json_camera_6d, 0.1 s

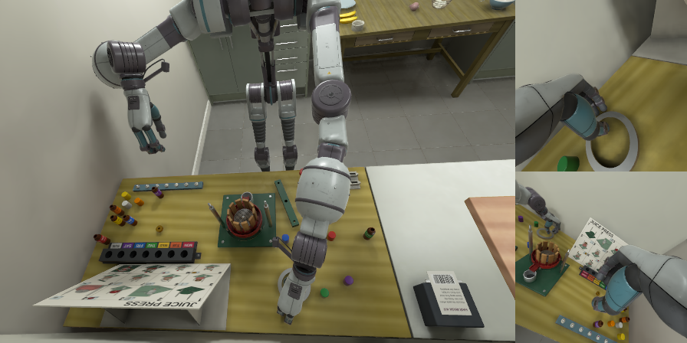R -324 -103 772, 13 57 81, -2 82 -57, 41, tips 21 27 153, 34 89 154, 9 88 155. L 108 422 766, 13 56 82, 36 -80 48, 26, tips 21 -35 153, 34 -81 155, 9 -81 155. Base. Camera 899, -13 -55 -82
{"right": {"position": [-0.324, -0.103, 0.772], "rotation": [0.992, -0.054, -0.116, -0.023, 0.818, -0.575], "gripper": 0.041, "thumb": [0.021, 0.027, 0.153], "index": [0.034, 0.089, 0.154], "middle": [0.009, 0.088, 0.155]}, "left": {"position": [0.108, 0.422, 0.766], "rotation": [-0.923, -0.231, 0.307, 0.360, -0.798, 0.482], "gripper": 0.026, "thumb": [0.021, -0.035, 0.153], "index": [0.034, -0.081, 0.155], "middle": [0.009, -0.081, 0.155]}, "base": [0.000, 0.000, 0.000]}

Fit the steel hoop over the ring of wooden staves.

{"right": {"position": [-0.324, -0.102, 0.771], "rotation": [0.992, -0.054, -0.116, -0.022, 0.818, -0.574], "gripper": 0.041, "thumb": [0.021, 0.028, 0.153], "index": [0.033, 0.089, 0.155], "middle": [0.009, 0.089, 0.155]}, "left": {"position": [0.108, 0.423, 0.767], "rotation": [-0.923, -0.231, 0.307, 0.360, -0.798, 0.483], "gripper": 0.020, "thumb": [0.021, -0.040, 0.153], "index": [0.034, -0.078, 0.155], "middle": [0.009, -0.078, 0.155]}, "base": [0.000, 0.000, 0.000]}
